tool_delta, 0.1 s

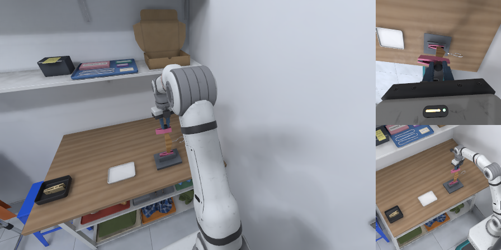R -121 490 629, 0 100 0, 84 0 55, 21. Base. Camera 768, 0 61 79, 100 0 0

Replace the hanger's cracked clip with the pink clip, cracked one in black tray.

R499499499500500477515
